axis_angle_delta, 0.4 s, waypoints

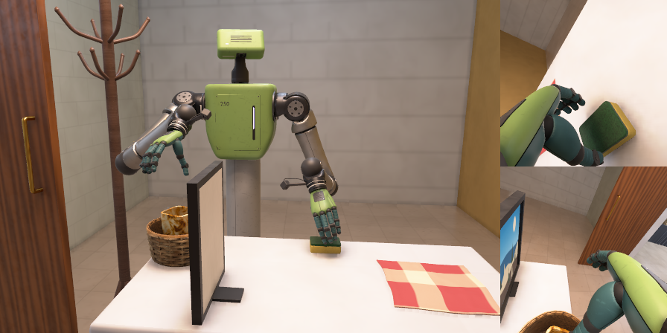R 577 -113 1076, 34 16 -93, 88 -42 24, 96, tips 15 -21 118, 21 115 119, 4 115 120, -12 116 116, -28 112 97. L 432 337 857, -1 30 -95, -100 -2 0, 80, tips 15 1 124, 21 -95 126, 4 -95 125, -12 -95 121, -28 -96 107. Camera 1623 281 1305, -97 -15 -19, -15 99 -1

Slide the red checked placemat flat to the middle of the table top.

right position: 0.0 0.0 0.0; thumb: 0.0 0.0 0.0; index: 0.0 0.0 0.0; middle: 0.0 -0.1 0.0; ring: 0.0 -0.1 0.0; little: 0.0 0.1 -0.1
left position: 10.0 9.9 2.0; rotation: -0.39 -0.59 0.70 18.0; gripper: 8.1; thumb: 0.0 0.0 0.0; index: 0.0 0.0 0.0; middle: 0.0 -0.1 0.0; ring: 0.0 0.0 0.0; little: 0.0 0.0 0.0
